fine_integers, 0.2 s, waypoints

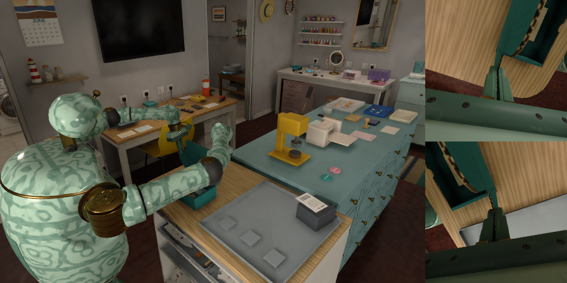R 612 -79 180, 6 19 -98, 99 -14 4, 2. L 605 193 182, 7 -18 -98, -99 -13 -4, 2. Base. Camera -107 -844 844, 60 67 -44, 73 -68 -3
61227,-7880,17978,-22768,-19944,-2616,170,60517,19251,18241,22843,-20073,2587,171,0,0,0

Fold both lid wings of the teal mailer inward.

60337,-7669,17913,-24431,-18072,-3007,0,59613,18951,18173,24485,-18362,3146,2,3,4,0
